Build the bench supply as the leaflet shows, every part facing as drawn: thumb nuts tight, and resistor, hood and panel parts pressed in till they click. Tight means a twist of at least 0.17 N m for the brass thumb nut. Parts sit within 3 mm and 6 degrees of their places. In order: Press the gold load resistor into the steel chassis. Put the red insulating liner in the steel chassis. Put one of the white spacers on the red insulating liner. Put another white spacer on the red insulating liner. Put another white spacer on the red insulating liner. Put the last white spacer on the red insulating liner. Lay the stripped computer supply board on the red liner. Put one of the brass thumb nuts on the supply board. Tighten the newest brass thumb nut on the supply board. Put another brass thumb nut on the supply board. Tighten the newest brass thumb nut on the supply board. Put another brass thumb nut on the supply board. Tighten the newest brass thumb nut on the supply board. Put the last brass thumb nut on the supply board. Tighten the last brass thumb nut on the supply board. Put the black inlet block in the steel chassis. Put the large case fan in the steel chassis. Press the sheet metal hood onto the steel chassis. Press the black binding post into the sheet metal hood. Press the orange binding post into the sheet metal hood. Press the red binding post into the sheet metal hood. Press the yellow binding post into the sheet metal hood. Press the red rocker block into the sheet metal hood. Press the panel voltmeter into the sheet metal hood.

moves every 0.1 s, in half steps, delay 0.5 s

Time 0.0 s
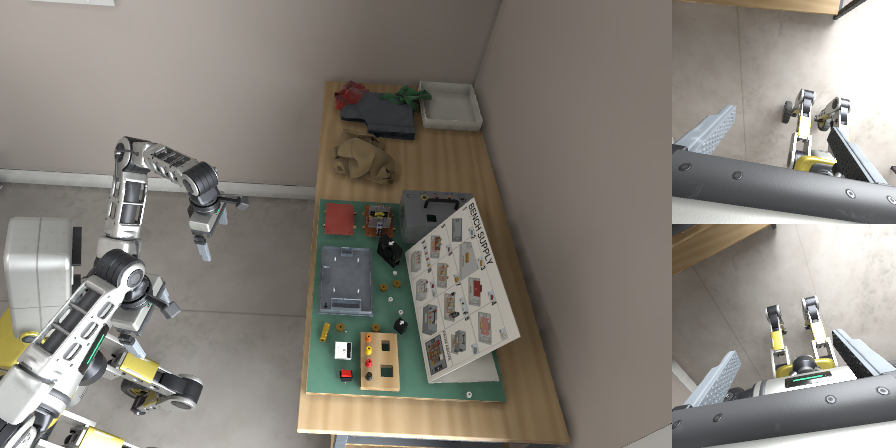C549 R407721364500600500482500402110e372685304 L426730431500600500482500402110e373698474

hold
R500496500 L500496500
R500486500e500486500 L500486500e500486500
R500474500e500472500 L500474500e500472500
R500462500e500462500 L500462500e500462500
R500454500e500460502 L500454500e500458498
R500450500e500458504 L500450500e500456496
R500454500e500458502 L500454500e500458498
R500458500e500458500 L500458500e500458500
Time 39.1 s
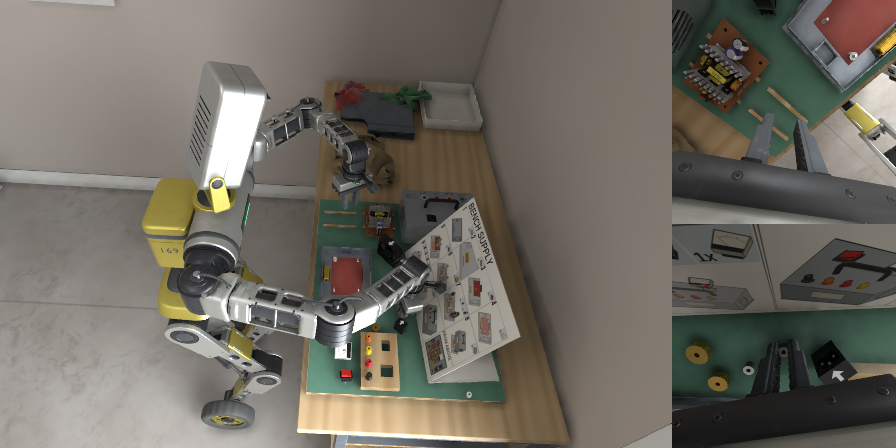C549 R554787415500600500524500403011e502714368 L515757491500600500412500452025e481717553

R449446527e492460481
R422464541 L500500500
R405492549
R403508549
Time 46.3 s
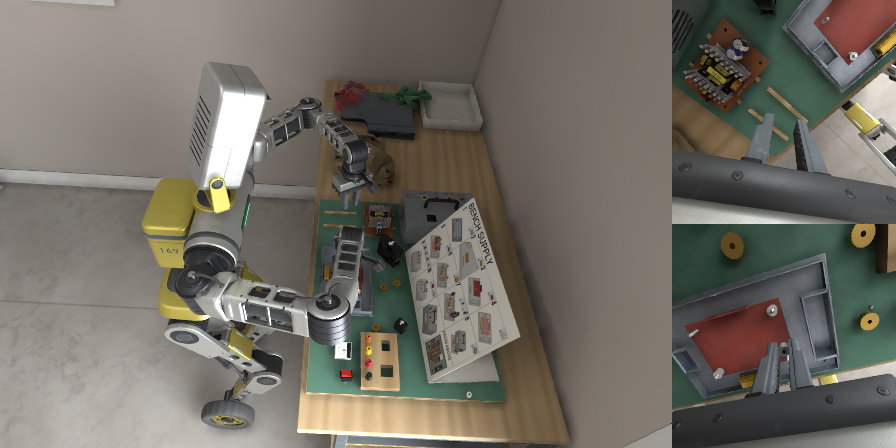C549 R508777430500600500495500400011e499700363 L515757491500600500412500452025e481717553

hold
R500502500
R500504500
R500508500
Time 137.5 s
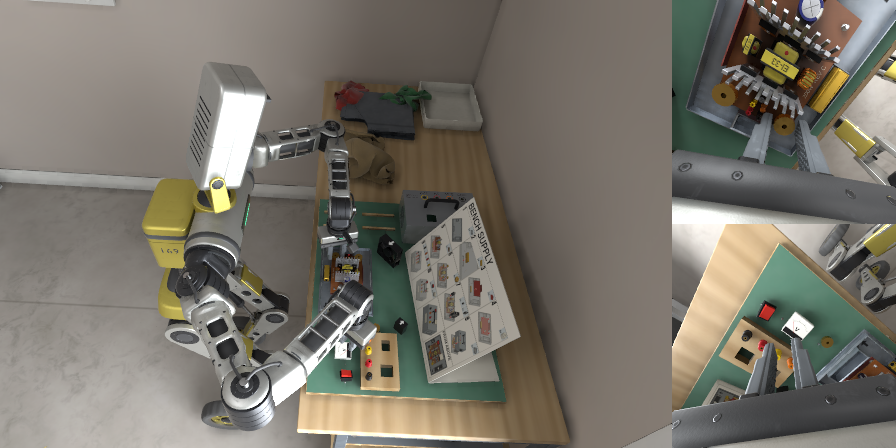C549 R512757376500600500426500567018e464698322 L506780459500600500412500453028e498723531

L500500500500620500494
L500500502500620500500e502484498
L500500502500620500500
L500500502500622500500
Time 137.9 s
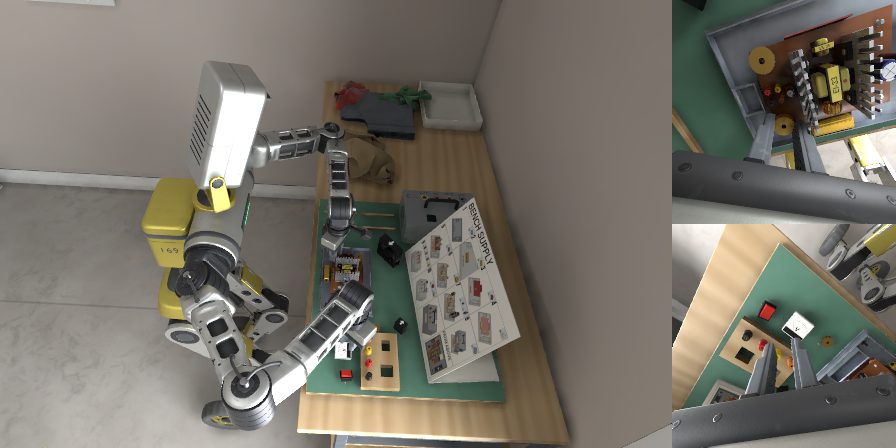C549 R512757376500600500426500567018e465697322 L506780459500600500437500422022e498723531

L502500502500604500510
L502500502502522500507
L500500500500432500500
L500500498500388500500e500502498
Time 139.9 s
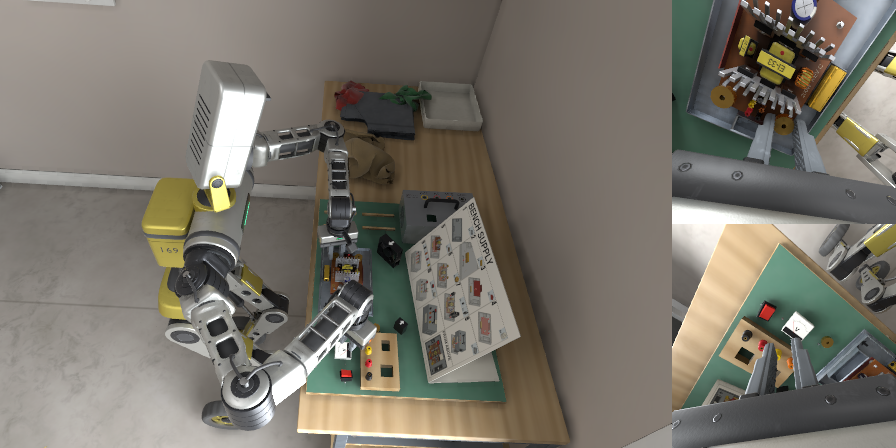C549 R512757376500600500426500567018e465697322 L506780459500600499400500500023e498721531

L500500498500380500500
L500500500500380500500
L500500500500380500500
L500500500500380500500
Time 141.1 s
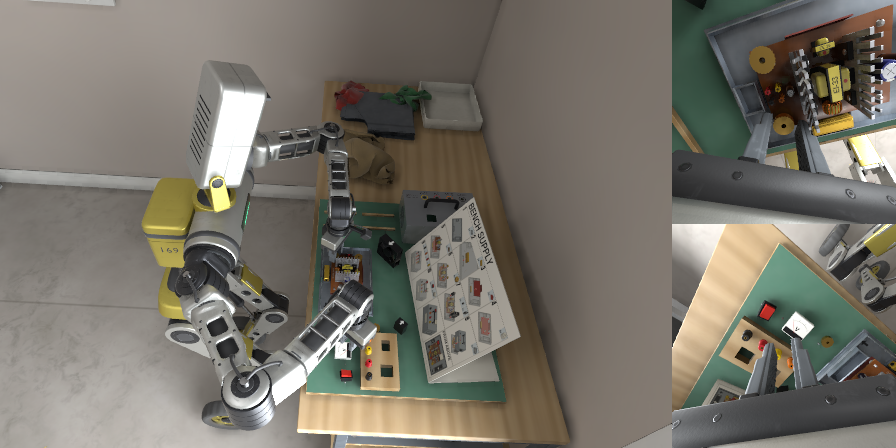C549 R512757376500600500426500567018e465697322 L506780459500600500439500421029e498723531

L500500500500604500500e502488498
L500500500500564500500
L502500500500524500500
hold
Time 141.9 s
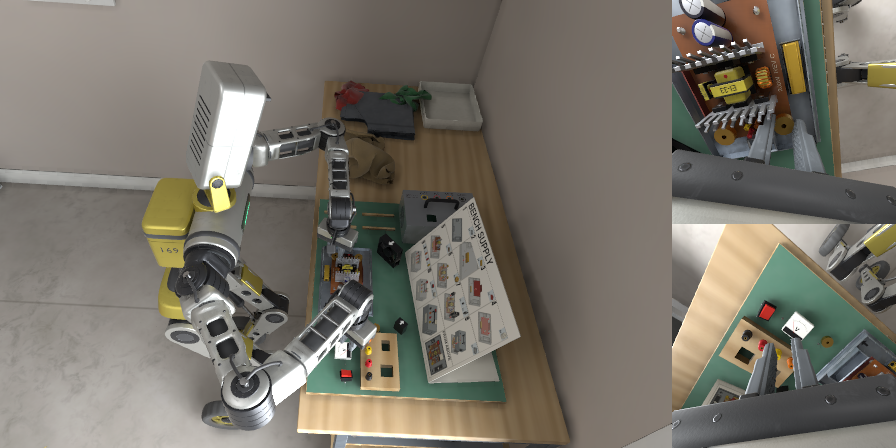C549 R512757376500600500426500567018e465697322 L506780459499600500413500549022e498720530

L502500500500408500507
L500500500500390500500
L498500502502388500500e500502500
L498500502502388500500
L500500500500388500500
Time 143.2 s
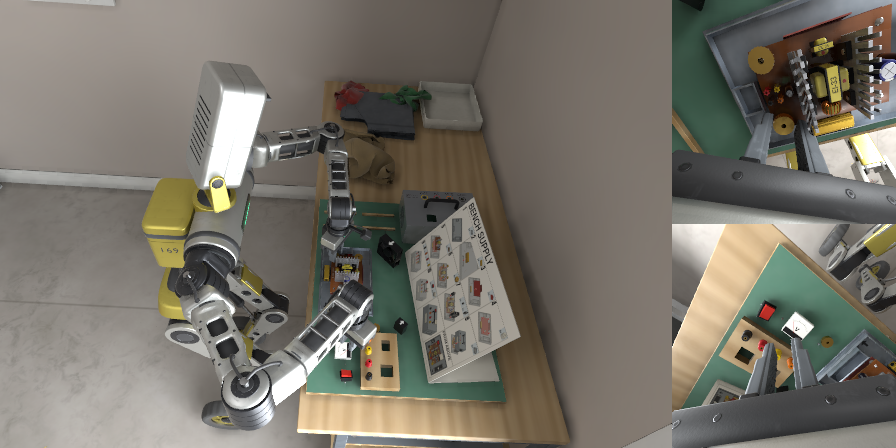C549 R512757376500600500426500567018e465697322 L506780459500600500444500417022e498724531

L500500500500620500500e502486500
L500500500500604500510
L502500500500522500507
L502500500500432500500
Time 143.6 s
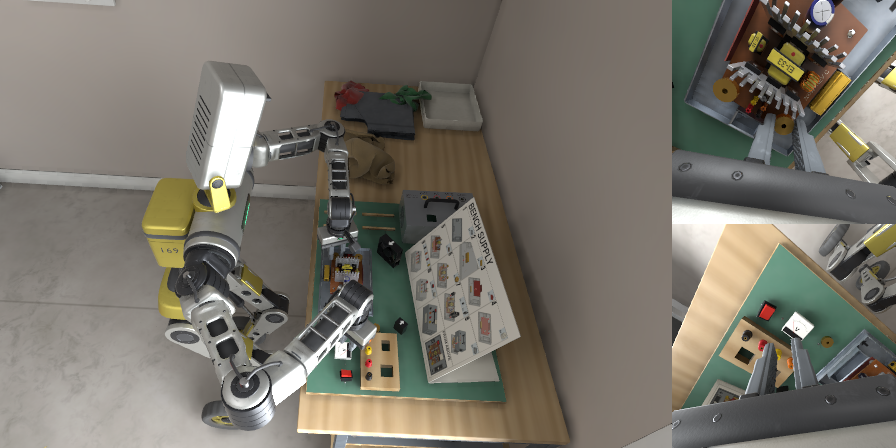C549 R512757376500600500426500567018e465697322 L506780459500600500401500488022e498721531

L500500500500388500500
L498500500500380500500e498508500
L500500500500380500500
L500500500500380500500
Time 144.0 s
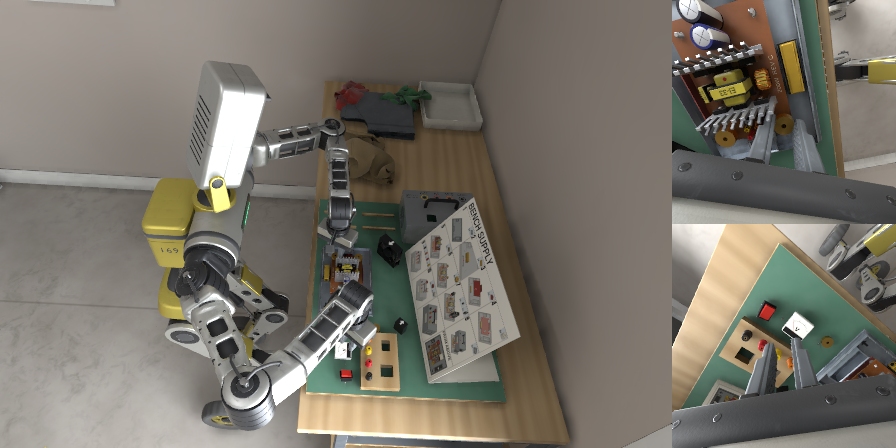C549 R512757376500600500426500567018e465697322 L506780459499600500411500546029e498720530

L500502500500380500500e500506500
L500500500500396500488
L500498500500478500500
L500498500500568500500
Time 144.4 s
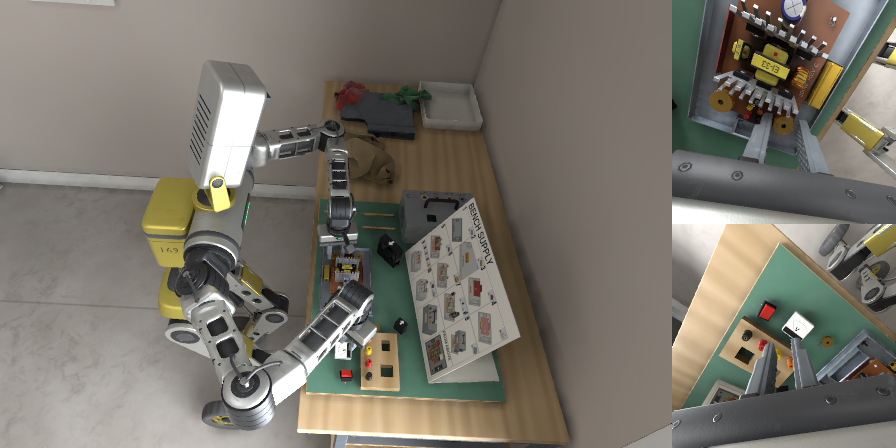C549 R512757376500600500426500567018e465697322 L506780459500600499407500463029e498722531

L500498500500612500500
L500498500500620500494
L500498500500620500500e502486498
L500498500500620500500
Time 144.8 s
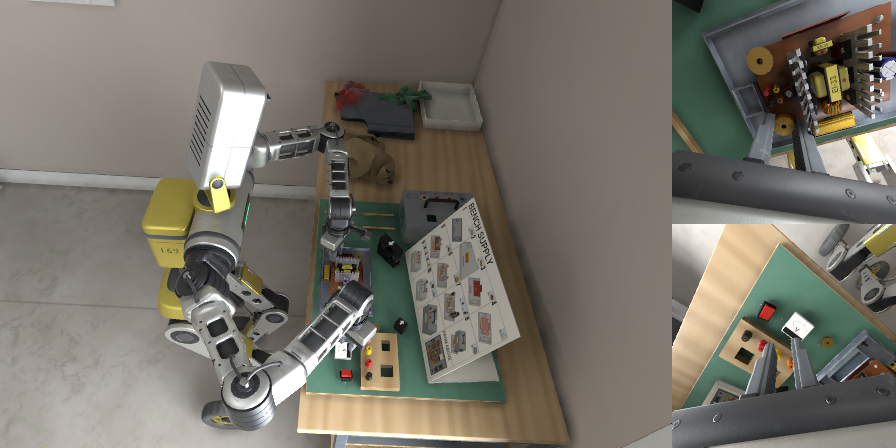C549 R512757376500600500426500567018e465698322 L506780459500600500444500417022e498723531

L500498500500620500500
L500498500500604500510
L502498500500522500506
L502498500500432500500e500498500
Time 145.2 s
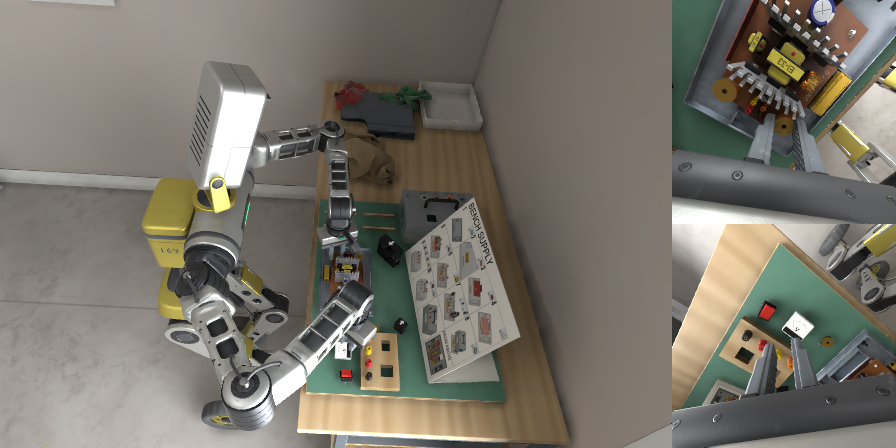C549 R512757376500600500426500567018e465697322 L506780459500600499401500488022e498721531

L502500502502388500500
L498500500500380500500
L498500500500380500500
L500500500500380500500e498510502
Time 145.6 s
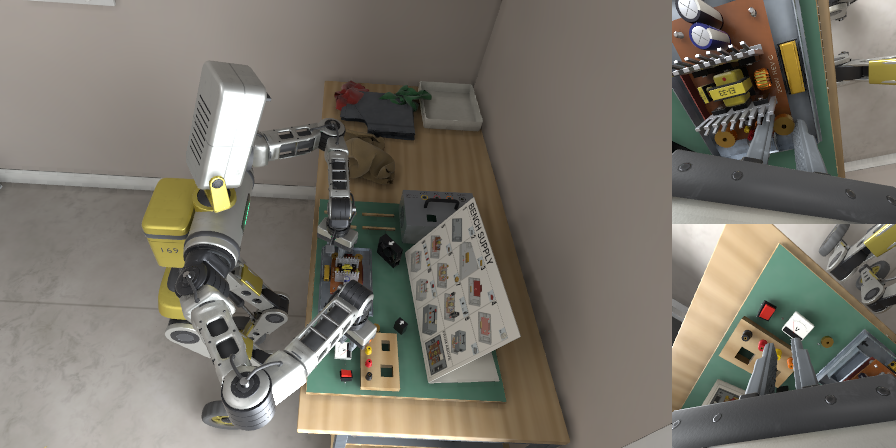C549 R512757376500600500426500567018e465697322 L506780459499600499411500546032e498720531

L502502500500378500500
L500500500500396500489
L500500500500480500500e500500500
L500500500500568500500
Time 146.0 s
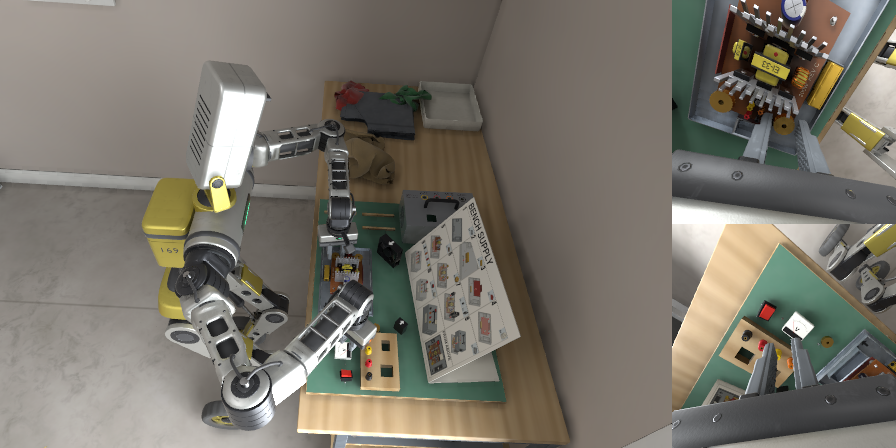C549 R512757376500600500426500567018e465697322 L506780459500600499407500463028e498722531

L500500500500610500500
L500500500500620500493
L500500500500622500504e504482496
L500500500500620500500
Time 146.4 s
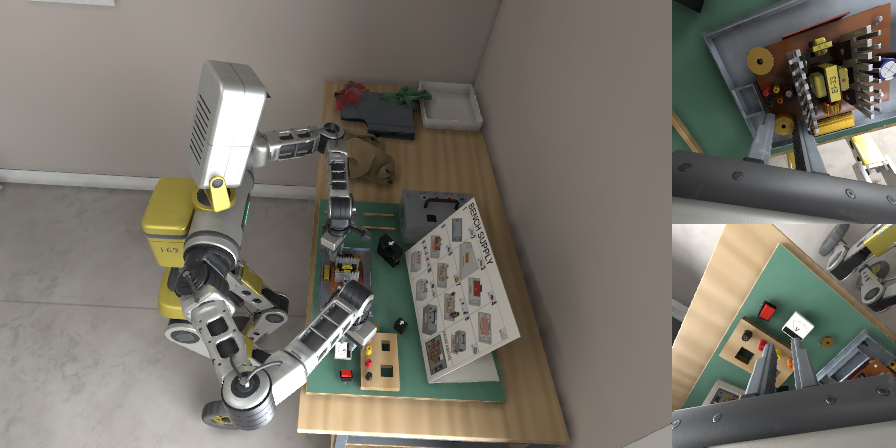C549 R512757376500600500426500567018e465697322 L506780459500600500443500418023e498723531

L500500500500620500500
L500500500500604500510
L502500500500522500506
L502498498500432500500
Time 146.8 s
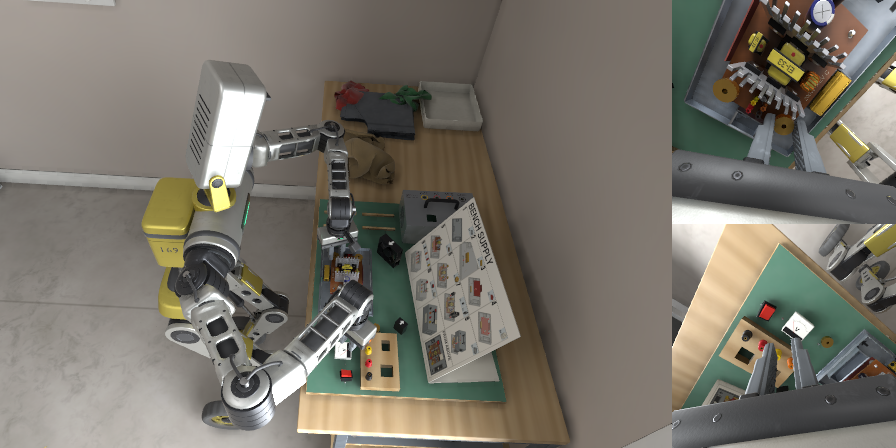C549 R512757376500600500426500567018e465698322 L506780459500600499401500489023e498721531

L502500500500388500500e498506502
L500500500500380500500
L498500500500380500500
L498500500500380500500e498510500
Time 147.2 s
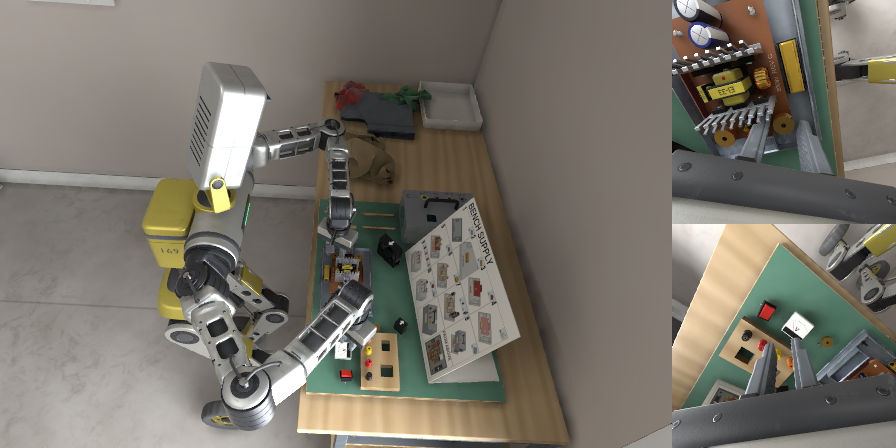C549 R512757376500600500426500567018e464698322 L506780459499600500411500546029e498720531

L500500502500380500500
L500500500500396500488
L500502500500478500500e502496496
L500500500500568500500
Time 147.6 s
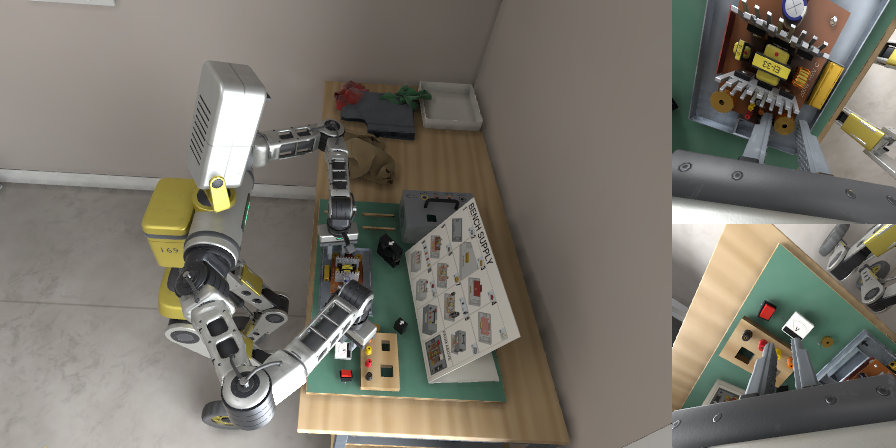C549 R512757376500600500426500567018e465697322 L506780459500600499407500463029e498722531

L500500500500612500500
L500500500500620500494
L500500500500620500500
L500500500500620500500
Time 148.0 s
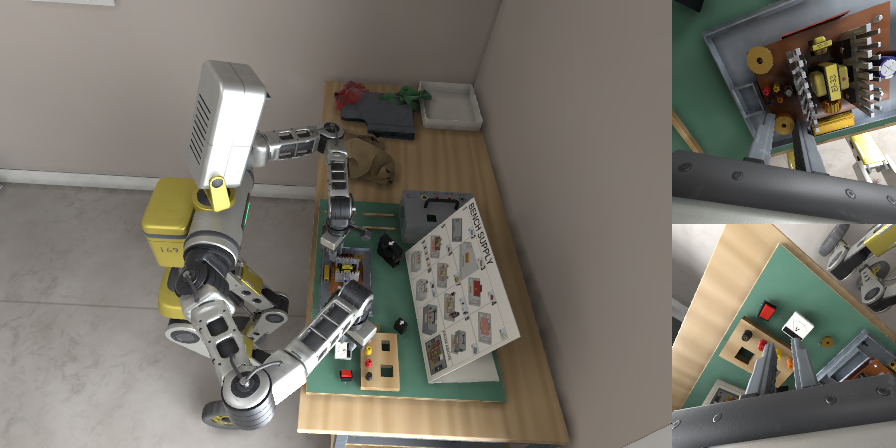C549 R512757376500600500426500567018e465697322 L506780459500600499444500417022e498723531

L500500500500620500500e502486496
L500500500500606500510
L500500500500526500506
L502500500500440500500
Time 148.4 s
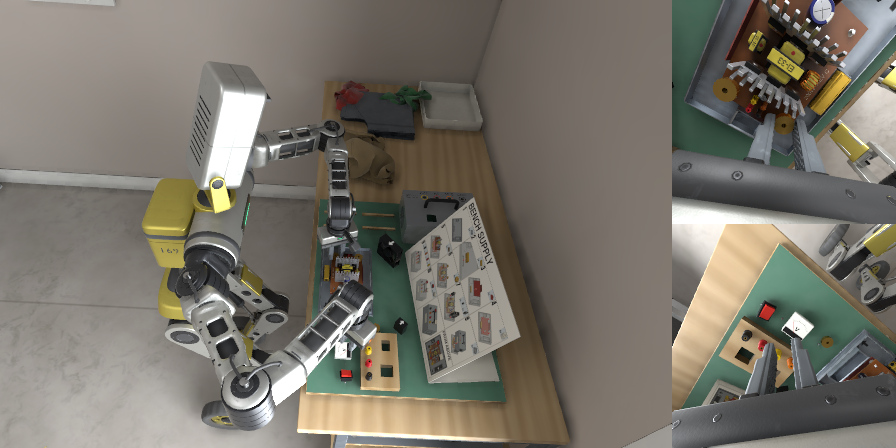C549 R512757376500600500426500567018e465698322 L506780459500600500401500488022e498721531

L500500500500396500500
L500500500500388500500e500502498
L500500500500388500500
L500500500500390500500
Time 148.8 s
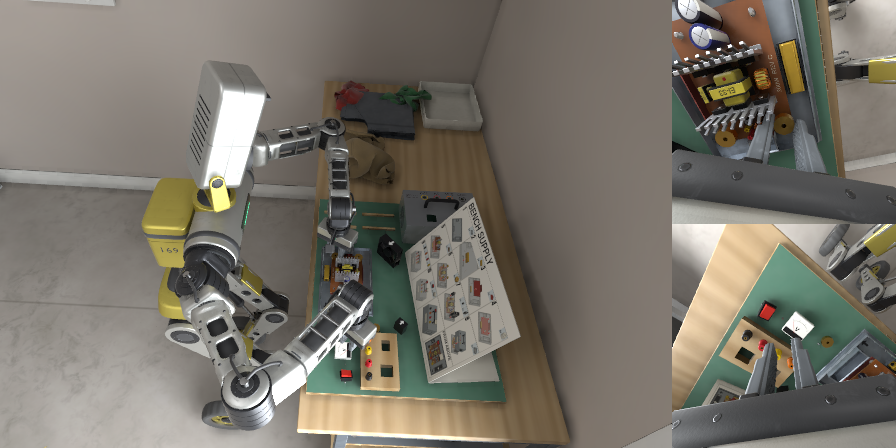C549 R512757376500600500426500567018e465697322 L506780459500600500412500547028e498720531

L500500500500390500500
L500500500500396500500
L500500500500434500500
L500500500500476500500
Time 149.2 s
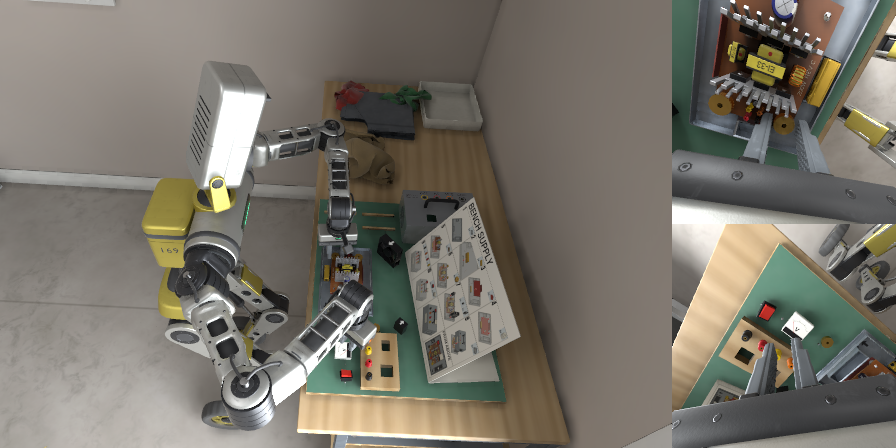C549 R512757376500600500426500567018e465698322 L506780459500600500405500470028e498721531

hold
hold
L500500500500542502472
L500500500500584500500e502486498
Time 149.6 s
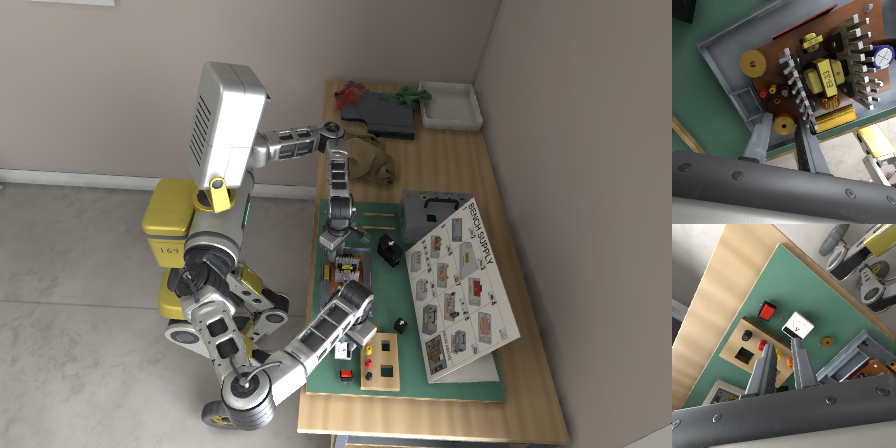C549 R512757376500600500426500567018e465698322 L506780459500600500445500416028e498723531

L500500500500602500500
L500500500500598500500
L500500500500482500500
hold
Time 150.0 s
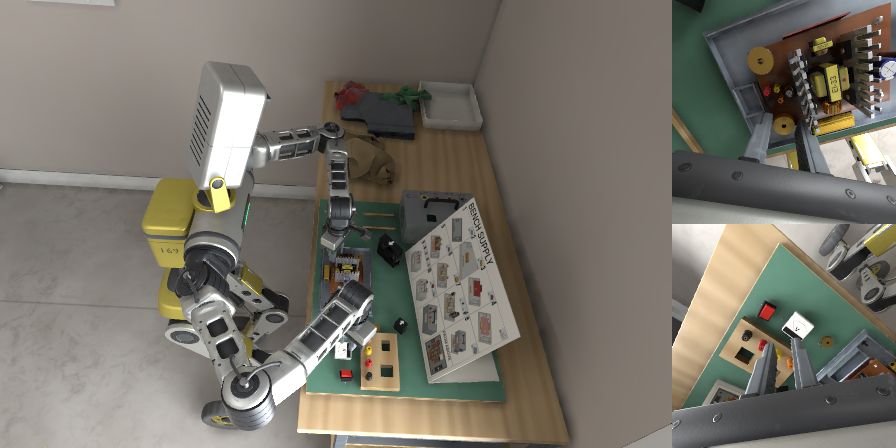C549 R512757376500600500426500567018e465698322 L506780459500600500437499422026e498723531

hold
hold
hold
L500500500500540500500
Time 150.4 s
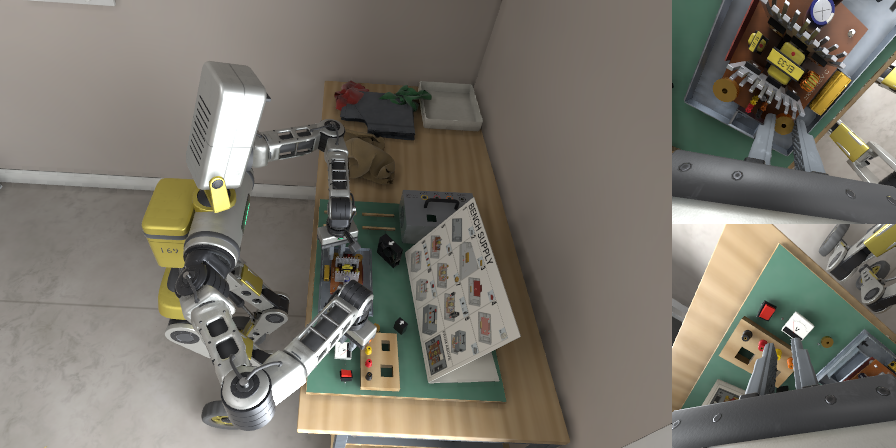C549 R512757376500600500426500567018e465698322 L506780459500600500411500454021e498722531

L500500500500582500500e502486500
L500500500500598500500
L500500500500600500500
L500500500500602500500
L500500500500596500500
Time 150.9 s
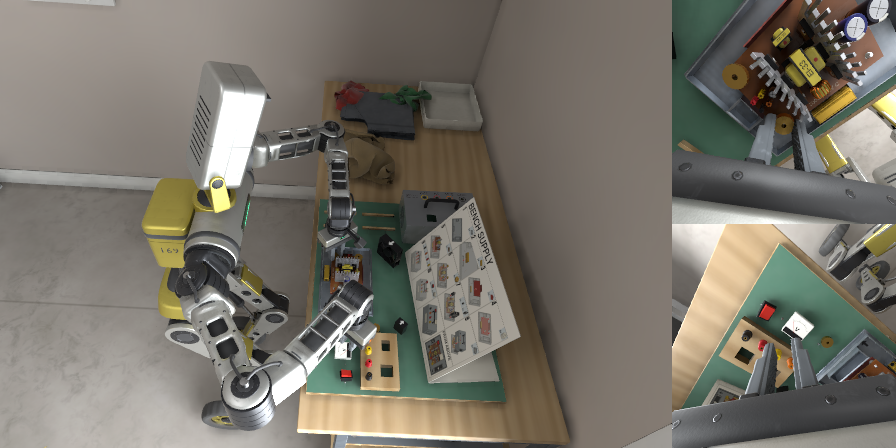C549 R512757376500600500426500567018e465698322 L506780459500600500415500447021e498722531

L500500500500562500500
hold
hold
hold
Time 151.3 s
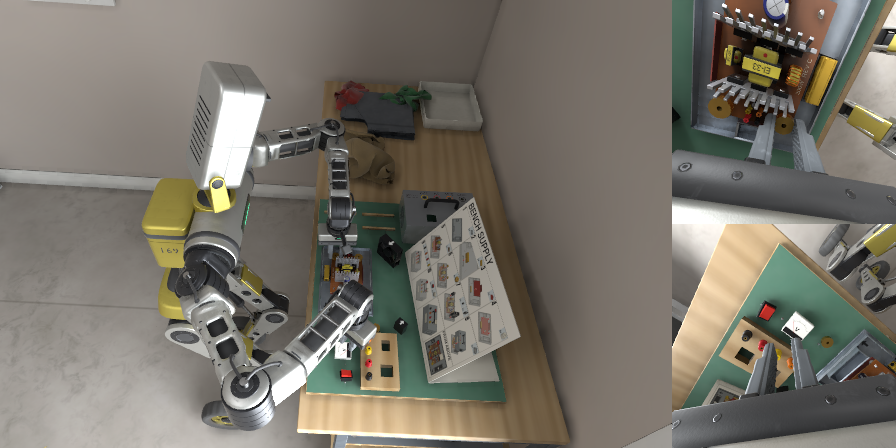C549 R512757376500600500426500567018e465698322 L506780459499600500401499514022e498720531

L500500500500502500510
L500500500500502500506
hold
hold
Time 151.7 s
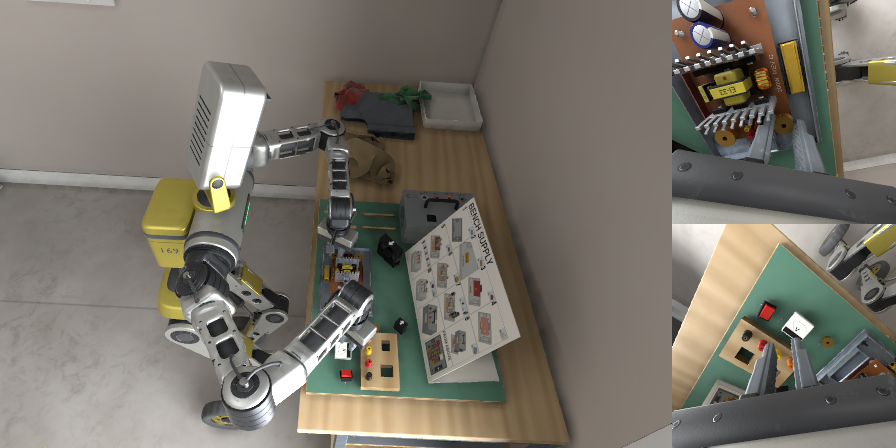C549 R512757376500600500426500567018e465698322 L506780459499600500412500548022e498720530

R505502507500494500503 L500490500
R516504518500486500500 L500474500
R533510537500470500510 L503448508
R553518561500452500500 L510420525
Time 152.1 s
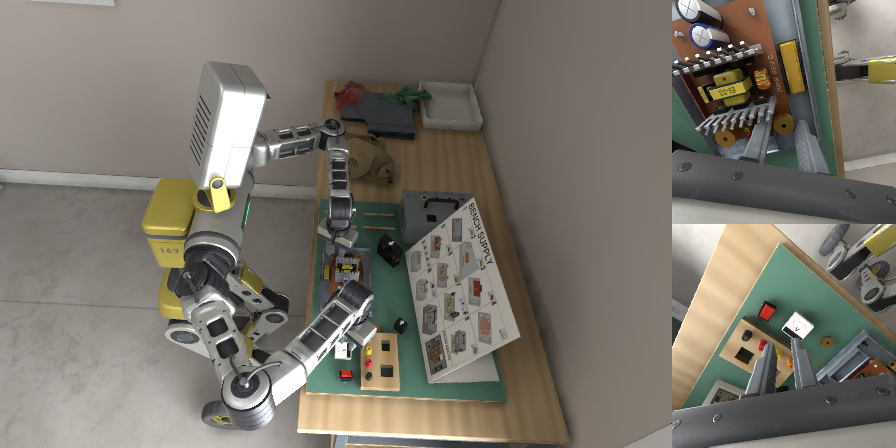C549 R512757376500600500426500567018e465698322 L506780459500600500413500549028e498720530

R567528579500438500518 L517418554e474454546
R574540585500432500500 L526438589e453466572
R565558574500440498503 L534462608e440482581
R549580557500454498500 L536474612
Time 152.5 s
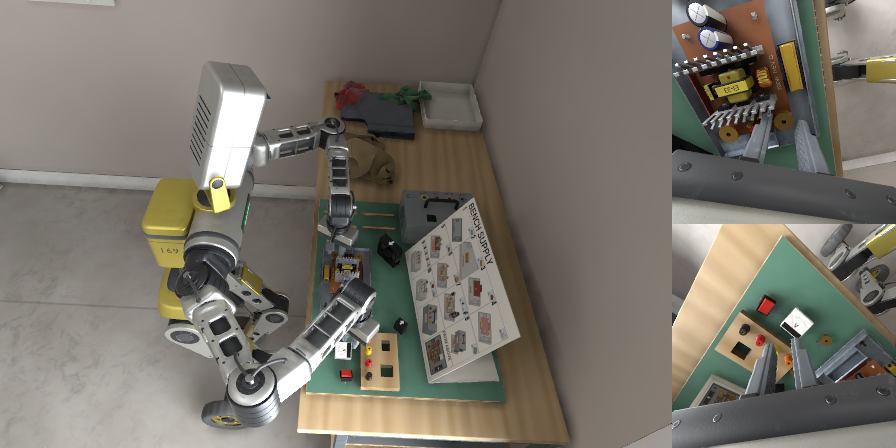C549 R516758380500600500419500558018e469697325 L506774459500600500413500549028e498717531

R531580533500472498500 L529480593
R515562515500486498500 L518488564
R504538504 L511494537
hold
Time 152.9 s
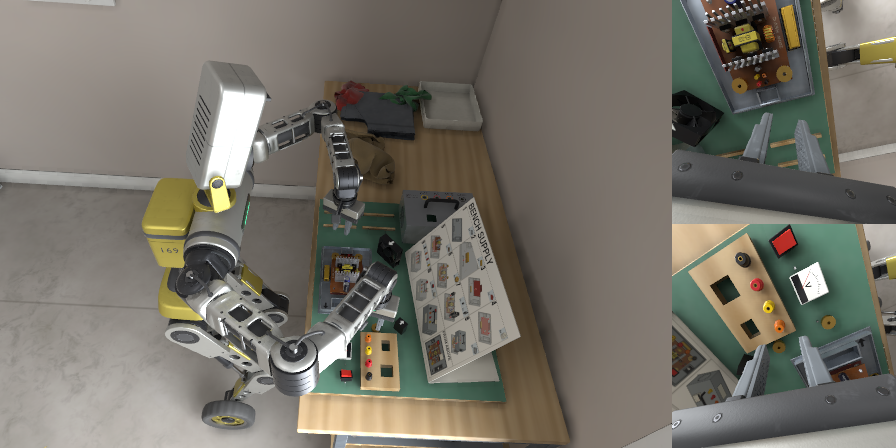C549 R530767397500600500401500516039e487699341 L511761476500600500413500549028e489710545

hold
R500500498
hold
L500500500
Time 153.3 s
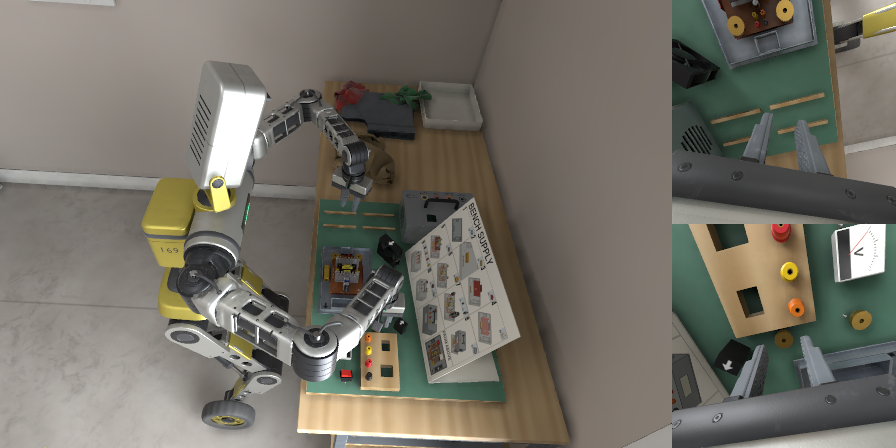C549 R534780401500600500400500502039e492706346 L515758491499600500413500549028e480710554

hold
R500510502
R500520502
R500522500
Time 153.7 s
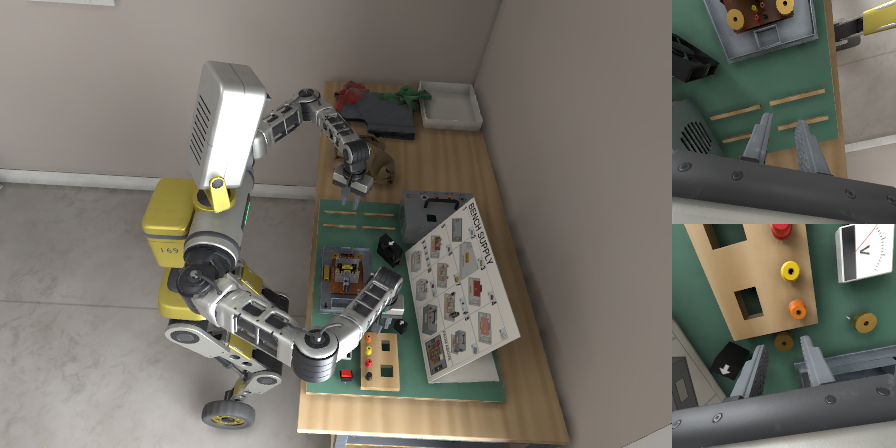C549 R534781401501600500400501502039e492706346 L516757492499600500413500549028e480710554

R500520500
R500512500
R500504500500500502460
hold
hold
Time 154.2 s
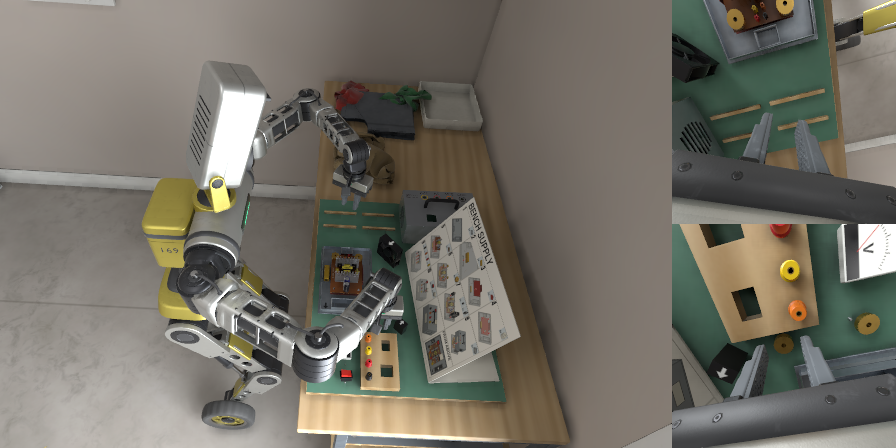C549 R534784401501600500400501503039e493707346 L516757492499600500413500549028e480710554

hold
R500498500
R500486500
R500470504500496498500
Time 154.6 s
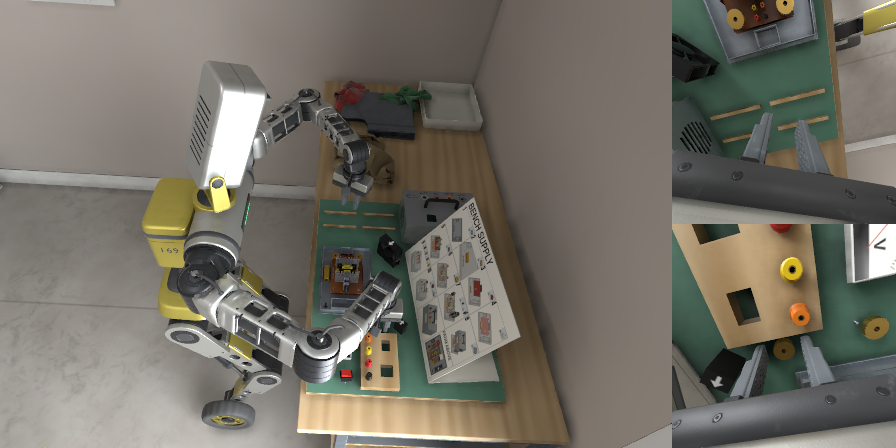C549 R534786401500600500400500503022e493708347 L516757492499600500413500549028e480710554

R495444516500486498500e498470502
R487424531500474500500e499460508
R479424552500458502500e508460525
R474438568500444502500
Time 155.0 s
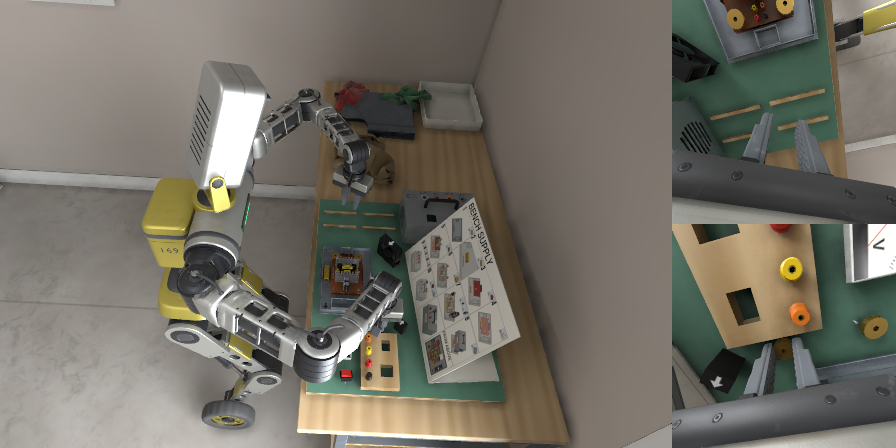C549 R534785401500600500400500503021e493708347 L516757492499600500413500549028e480710554

R471456576500436500500
R471474576500436500500
R473498570500440500500
R476522560500450500500
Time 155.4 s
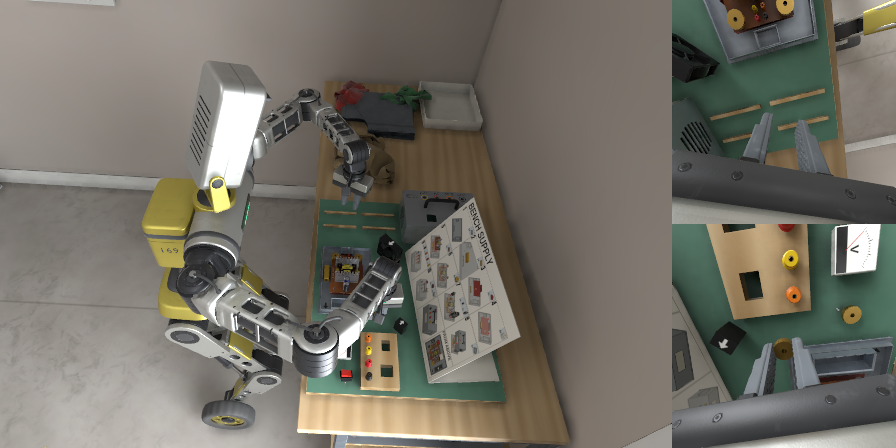C549 R532771408500600500401500483021e493701349 L516758492499600500413499549028e480710554

R484544543502464500500
R490558525502478500500
R495552512500490500500
R500538504500496500500
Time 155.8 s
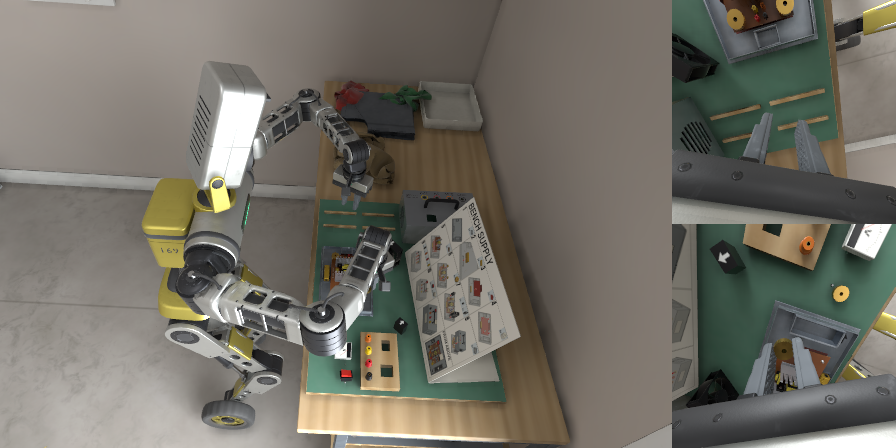C549 R526765424500600500420500441021e497698358 L516757492499600500413500549028e480710554

R500518502
R500506500
hold
hold
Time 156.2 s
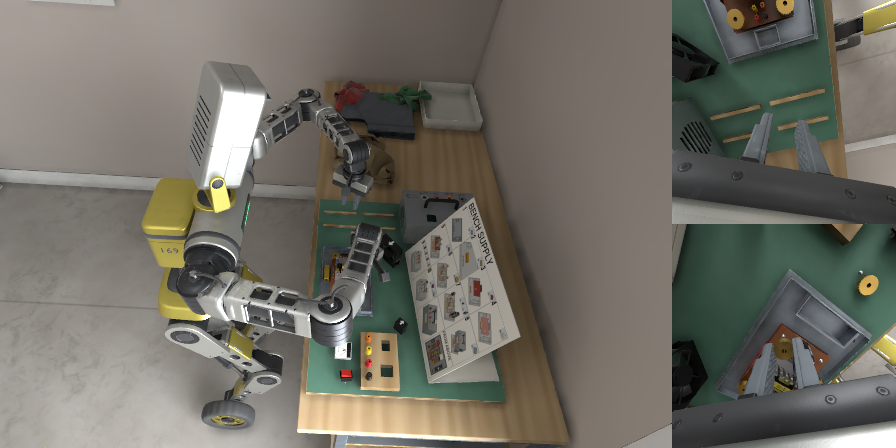C549 R523775430500600500432500426021e500704364 L516757492499600500413500549028e480710554

hold
R500502500
R500506500
R500510500
R500512500
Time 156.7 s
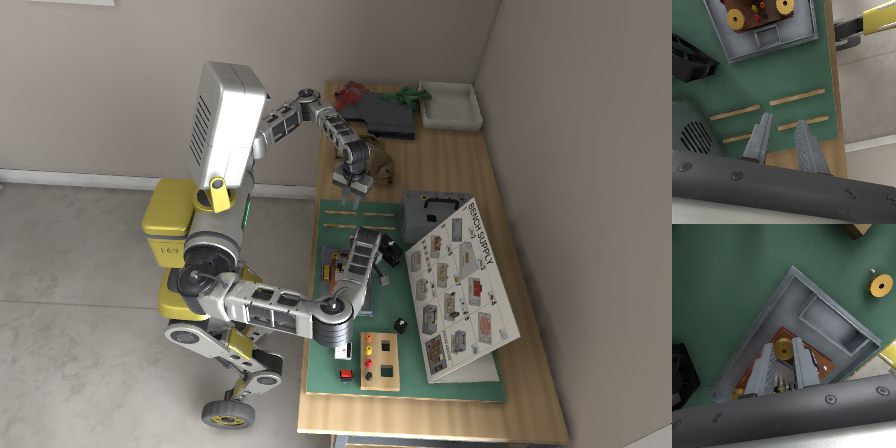C549 R523778430500600500433500426021e500705364 L516757492499600500413500549028e480710554

R500512500
R500508500
R500500500
hold
hold
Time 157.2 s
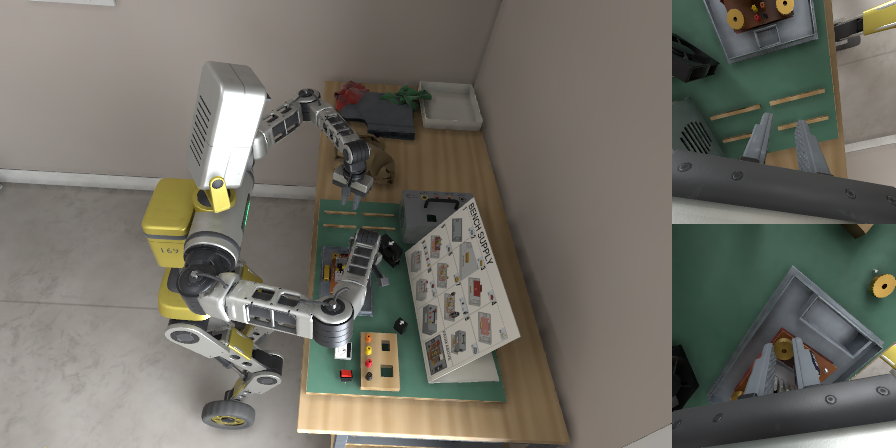C549 R523780430500600500433500426021e501706364 L516757492499600500413500549028e480710554

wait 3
R500500500500542500505
R500500500500582500500
R500500500500598500500
R500500500500598500500
R500500500500600500500
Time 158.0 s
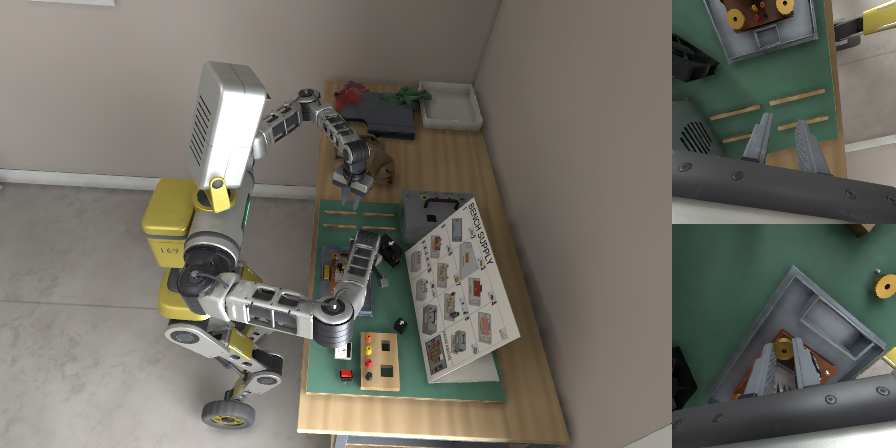C549 R523780430500600500433500426021e501707364 L516757492499600500413500549028e480710554

R500500500500600500500e500492502
R500500500500600500500
R502500500500586500510
R502500500500510500507
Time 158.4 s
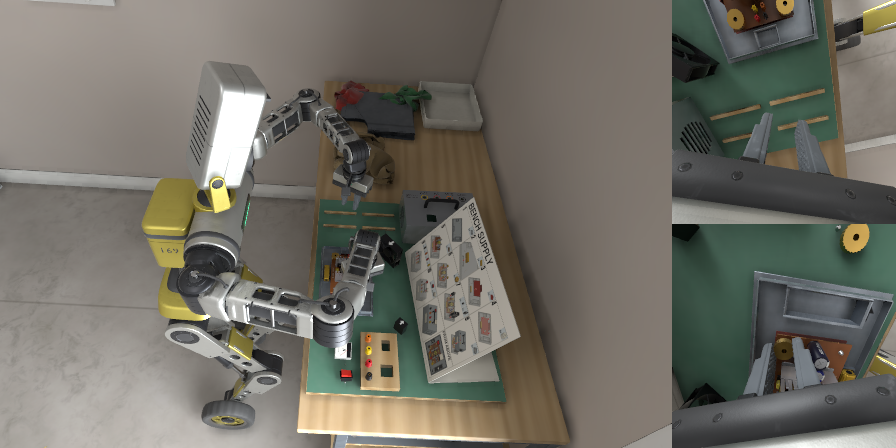C549 R523780430500600500401500483021e501706364 L516757492499600500413500549028e480710554

R500500500500426500500
R498500500500386500500e500500500
R500500500500380500500
R500500500500380500500
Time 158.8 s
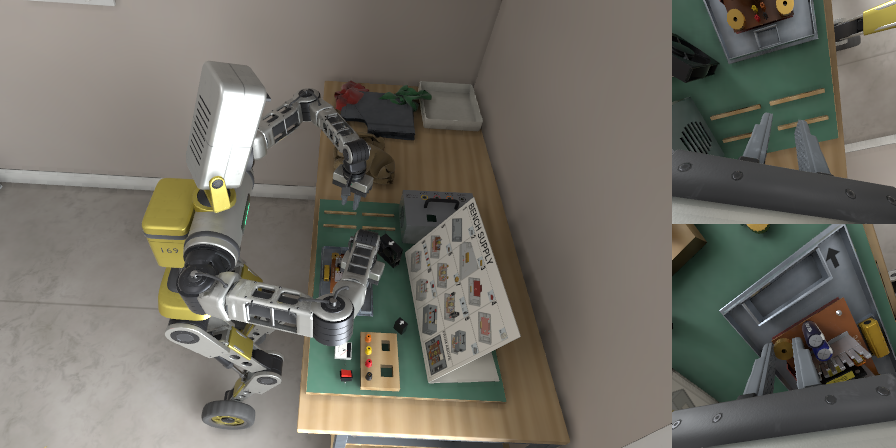C549 R523780430500600500414500551031e501705365 L516757492500600500413500549028e480710554

R500500500500380500500
R500500500500380500500
R500500500500396500489
R500500500500478500500
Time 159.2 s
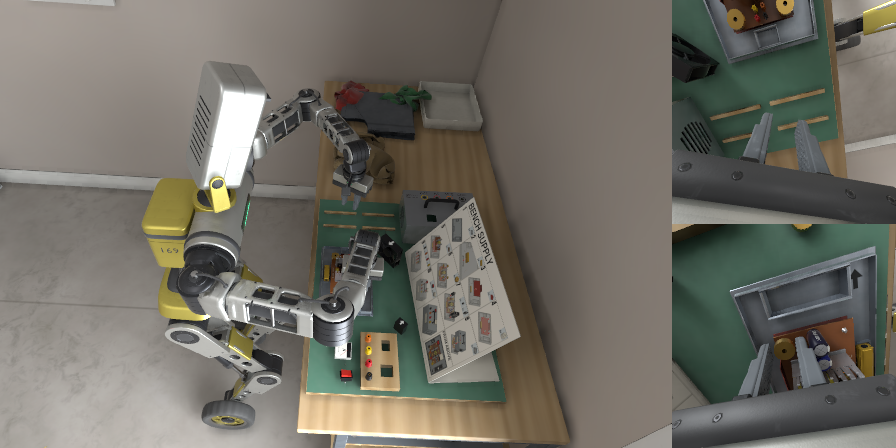C549 R523780430500600500401500485028e501706365 L516757492499600500413500549028e480710554

R500500500500568500500e500492502
R500500500500612500500
R500500500500620500500
R500500500500620500495
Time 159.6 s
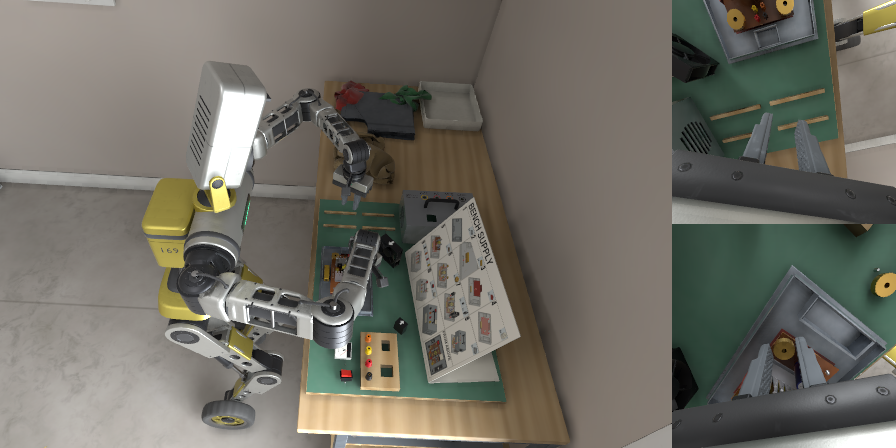C549 R523780430500600500446500416026e501708364 L516757492499600500413500549028e480710554

R500500500500622500500
R500500500500622500500e500486504
R500500500500604500510
R502500500500520500507
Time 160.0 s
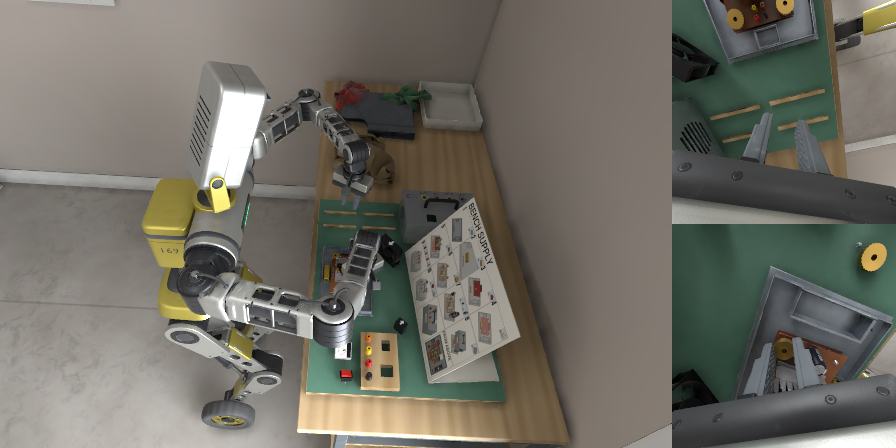C549 R523780430500600500406500467021e501706364 L516757492499600500413500549028e480710554

R502500500500432500500
R500500500500388500500
R498500500500380500500
R498500500500380500500
